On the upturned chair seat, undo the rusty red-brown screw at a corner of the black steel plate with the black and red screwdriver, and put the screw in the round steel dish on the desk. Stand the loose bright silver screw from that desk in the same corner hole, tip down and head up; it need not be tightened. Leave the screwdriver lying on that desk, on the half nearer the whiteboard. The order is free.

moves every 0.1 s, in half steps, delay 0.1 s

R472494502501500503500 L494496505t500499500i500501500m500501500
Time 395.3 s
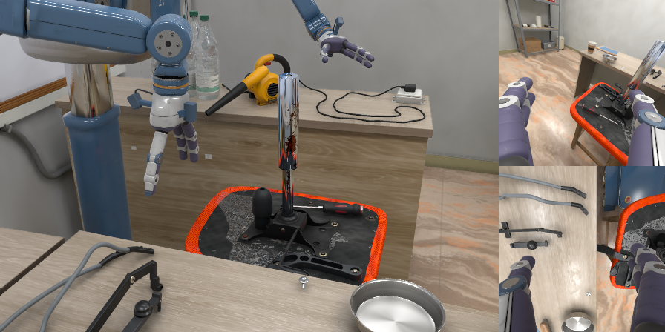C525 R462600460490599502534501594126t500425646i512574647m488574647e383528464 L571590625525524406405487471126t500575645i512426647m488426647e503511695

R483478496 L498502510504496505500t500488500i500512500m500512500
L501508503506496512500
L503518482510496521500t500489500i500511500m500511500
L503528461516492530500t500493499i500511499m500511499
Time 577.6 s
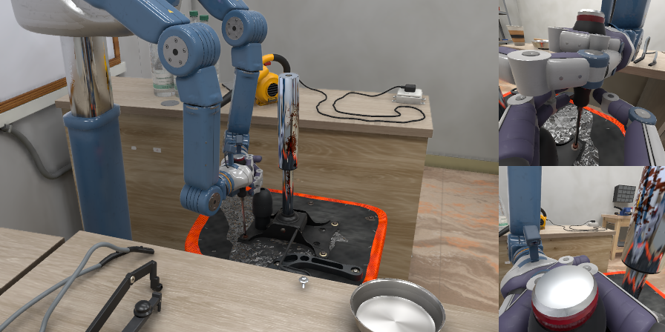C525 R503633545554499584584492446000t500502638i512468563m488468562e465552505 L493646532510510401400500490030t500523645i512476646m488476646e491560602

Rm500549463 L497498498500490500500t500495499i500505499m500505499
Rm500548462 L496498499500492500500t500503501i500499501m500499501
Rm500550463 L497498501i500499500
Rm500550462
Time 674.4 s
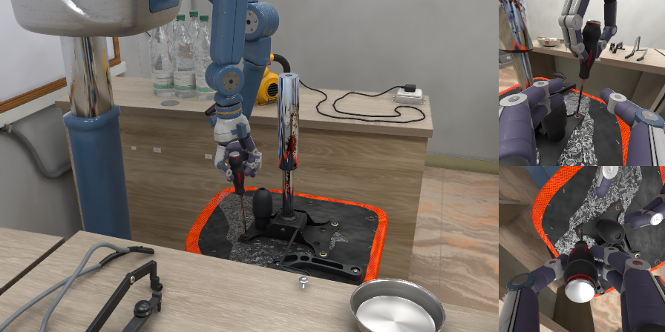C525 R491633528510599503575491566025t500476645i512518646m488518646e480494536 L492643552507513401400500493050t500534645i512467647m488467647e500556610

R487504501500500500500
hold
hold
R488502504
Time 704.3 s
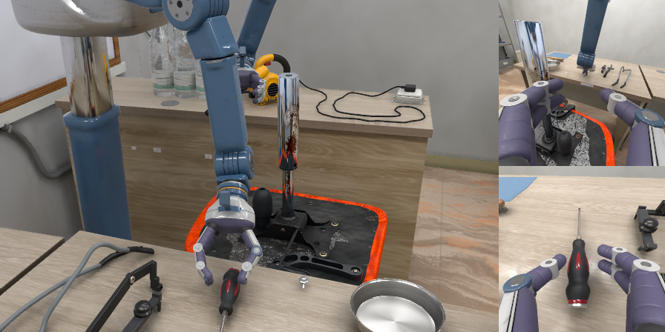C525 R487635435494554416400501508042t500470646i512529647m488530647e470522498 L495592561500516401400500500050t500534645i512467647m488467647e508503606

R510440548512500494500t500506500i500494500m500494500 L507462505497506501500
R519460567522500489500m500494500 L502480501
R528484583531500487500t500505500i500495500m500494500
R532504595537498485500t500504499i500496499m500496499
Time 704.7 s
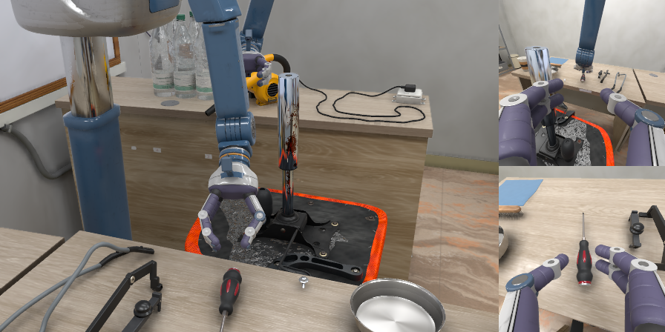C525 R491625447498563423401506508032t500475646i512524647m488525647e472507501 L497585562497514401400500503050t500534645i512467647m488467647e509497608

R531514602542500485500t500501500i500499500m500498500
R527514609544500486500i500499500
R524510616546502486500
R516504618545502487500
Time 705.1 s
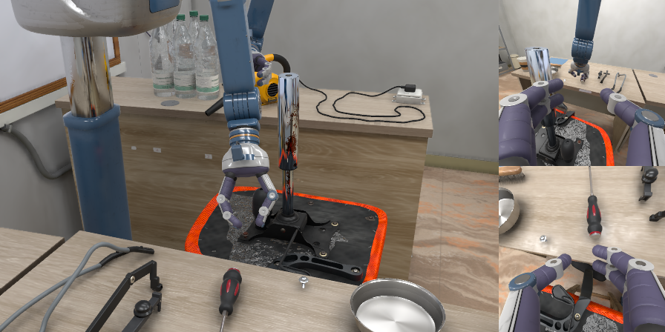C525 R499628468505582444402514511028t500477646i512522647m488522647e474499510 L497585562497514401400500503050t500534645i512467647m488467647e509498608

R508500618546502490500
R502494623545500492500
R496488626543496494500
R482484624541494497500
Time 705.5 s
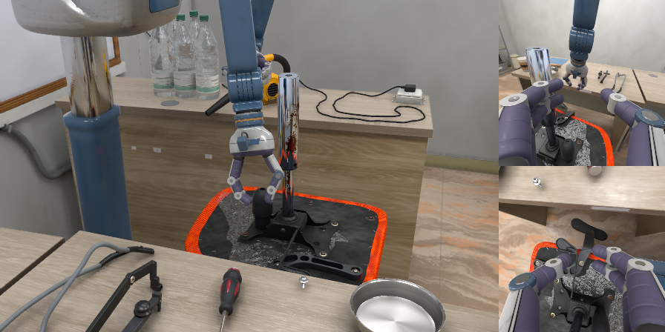C525 R503627493510595471402515515028t500477646i512522647m488522647e476491519 L497585562497514401400500503050t500534645i512467647m488467647e509498608

R471480626542492500500
R458472620538492502500
R447466614532496503500
R443464597525506503500
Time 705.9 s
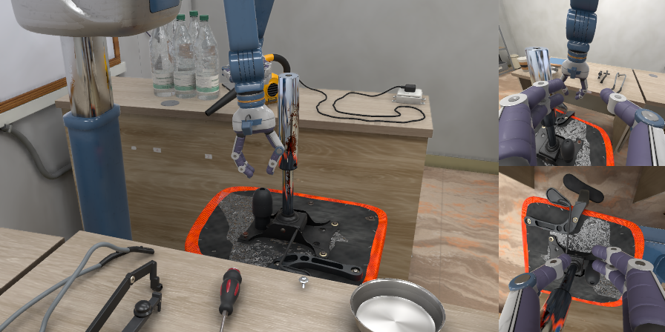C525 R503621516510599497402510514028t500477646i512522647m488522647e475482531 L497585562497514401400500503050t500534645i512467647m488467647e509498608

R446466577518512503500
R458472556512516501500
R468482539508518498500
R477492523
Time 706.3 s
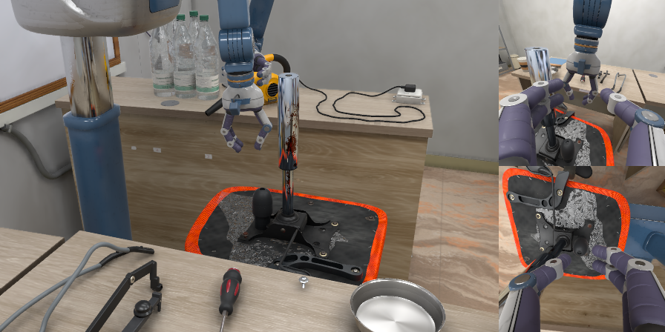C525 R497614528508600505402507520028t500477646i512522647m488522647e473477541 L497585562497514401400500503050t500534645i512467647m488467647e509498608

hold
hold
hold
hold
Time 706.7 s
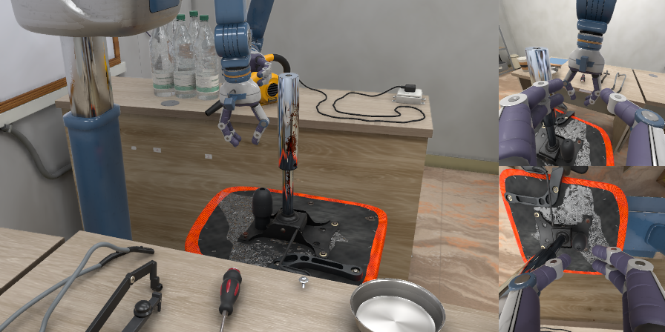C525 R496612530509599507404507525028t500477646i512522647m488522647e473475544 L497585562497514401400500503050t500534645i512467647m488467647e509498608

hold
hold
R484506509 L494500501
hold
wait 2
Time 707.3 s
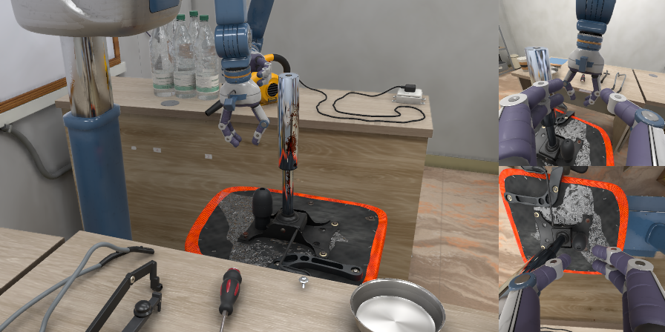C525 R496613530509599507404507526028t500477646i512522647m488522647e473475544 L497585562497514401400500503050t500534645i512467647m488467647e509498608

R483506507 L494500501
R483512507e510530478 L494508501e506514509
R483524507e510540478 L494518501e506524509
R485534507e510550478 L496530499e504534508
R485542507e510558478 L496536499e506542509
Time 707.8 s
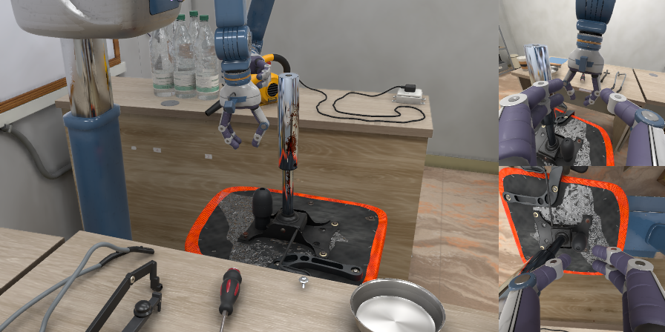C525 R496615530509599507404507525028t500477646i512522647m488522647e473478544 L497587562497514401400500503050t500534645i512467647m488467647e509500608

R484552506e513566477 L496546499e508552510
R483560507e515574474 L494556501e510560510
R484554509e513568477 L497550501e508554510
R484552509e512568479 L497548501e506552509
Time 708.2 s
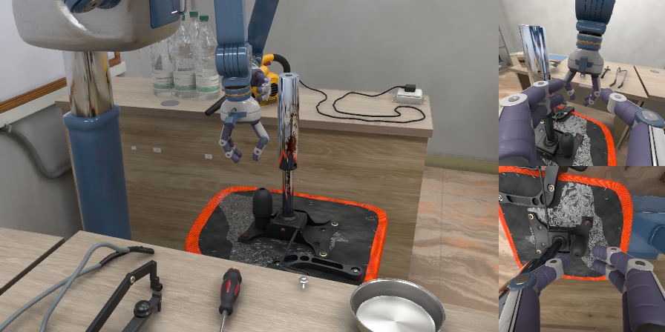C525 R496626530509599507404507526028t500477646i512522647m488522647e474490543 L497598562497514401400500503050t500534645i512467647m488467647e509513608

R485546507e509564480 L496542502e504546508
R484548506e510564478 L494542501e504548508
R484548506e510566478 L494542501e505548506
R484548506e512564479 L496542499e505548506
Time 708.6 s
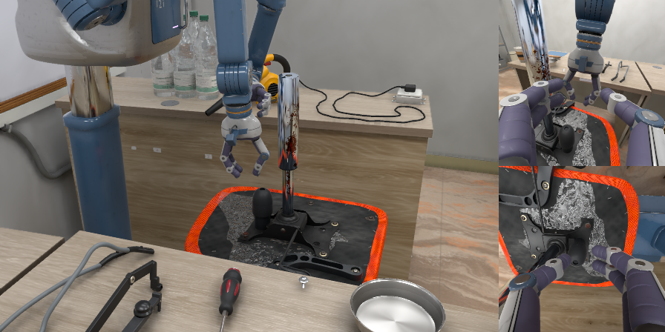C525 R496635530509599507404507525028t500477646i512522647m488522647e473499543 L497607562497514401400500503050t500534645i512467647m488467647e509521608

R485548507e511564481 L496544499e505548506
R485548507e511564481 L497544501e504550508
R485548507e511564481 L496544502e506550509
R484546506e511562481 L496542502e504548508
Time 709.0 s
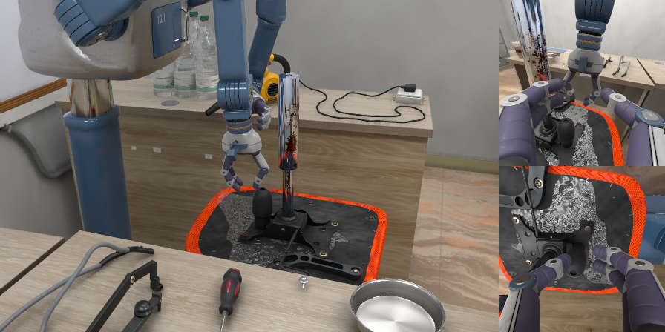C525 R496645530509599507404507526028t500477646i512522647m488522647e474508543 L497617562497514401400500503050t500534645i512467647m488467647e509531609

R484546506e510562482 L496540499e504546505
R484548506e511564481 L496544499e505550506
R485546507e510562482 L496542499e505548506
R485546507e510562482 L497540501e506548509
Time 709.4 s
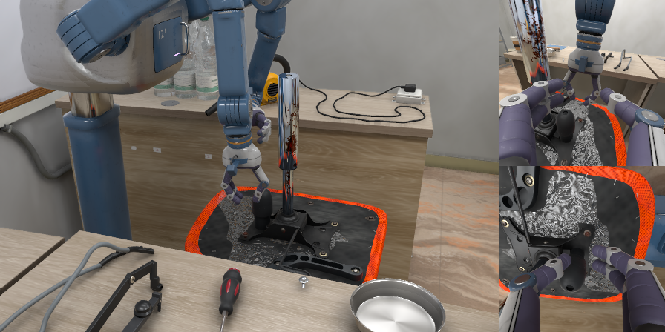C525 R496654530509599507404507526028t500477646i512522647m488522647e474517542 L497626562497514401400500503050t500534645i512467647m488467647e509540608

R485546507e510562482 L496540502e504548508
R484548506e511564481 L496542502e504548508
R487548505e510564482 L496544499e505550506
R487548505e510564482 L496542499e504550505
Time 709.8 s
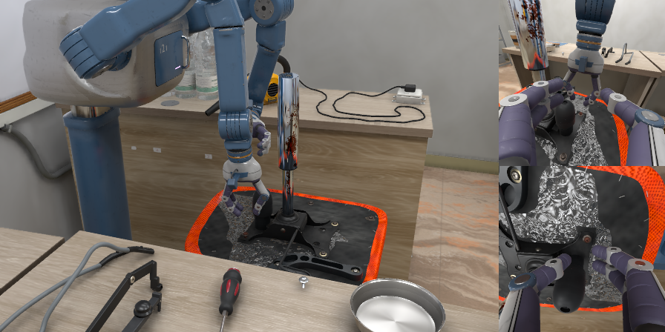C525 R496663530509599507404507526028t500477646i512522647m488522647e474527542 L497635562497514401400500503050t500534645i512467647m488467647e509549609

R487538505e506556485 L497534501e503542507
R485532507e505550486 L496528502e503534507
R485520507e507538486 L496516499
R487510505 L496506499
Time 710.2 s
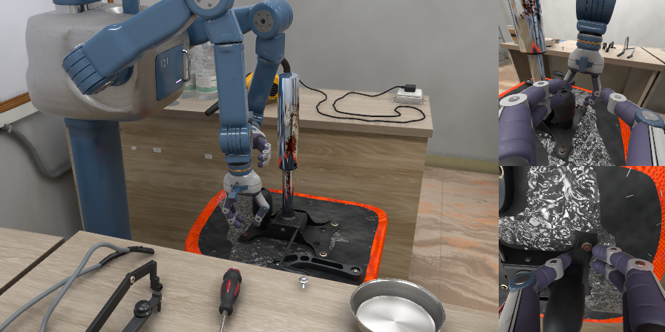C525 R496670530509599507404507526028t500477646i512522647m488522647e473533543 L497642562497514401400500503050t500534645i512467647m488467647e509555608

hold
hold
hold
R485508507t500501500
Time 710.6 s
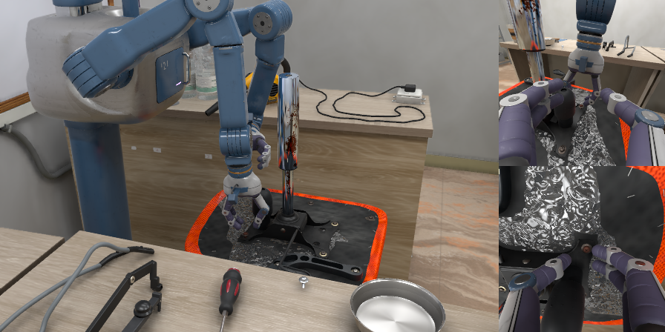C525 R496670530509599507404507526028t500477646i512522647m488522647e473533543 L497642562497514401400500503050t500534645i512467647m488467647e509555608

R484512506
R484518506
R484522506
R481526506
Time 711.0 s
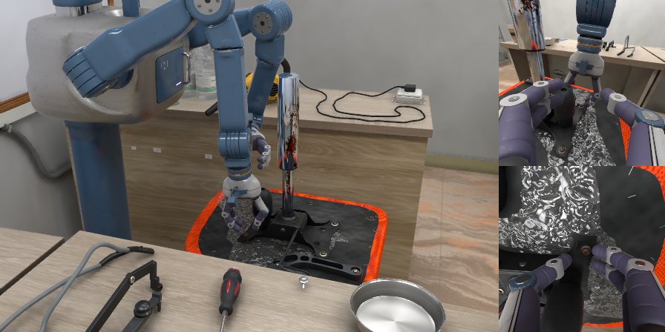C525 R496673530509599507404507526027t500477646i512522647m488522647e474535542 L497642562497514401400500503050t500534645i512467647m488467647e509555608

R482526505
R484522506
R485518504
R485514504
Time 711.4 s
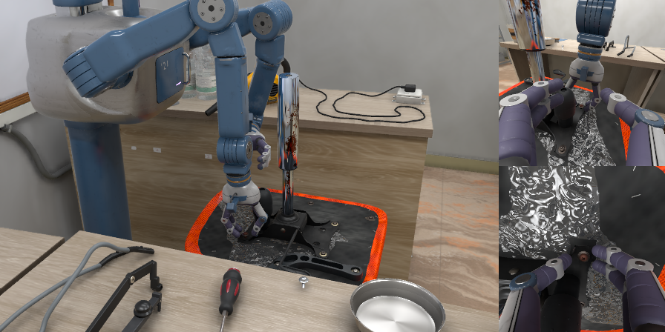C525 R495676530509599507404507526027t500478645i512522647m488522647e475538541 L497642562497514401400500503050t500534645i512467647m488467647e509555608

R485514504
hold
Rt500499501
R484508506
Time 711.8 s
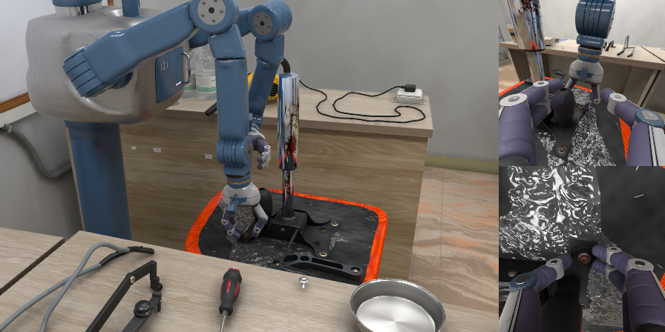C525 R496677530510599507404508526027t500478645i512522647m488522647e476539540 L497642562497514401400500503050t500534645i512467647m488467647e509555608

hold
Ri500499500m500499500
R484506506
R481504506500494500500t500501500
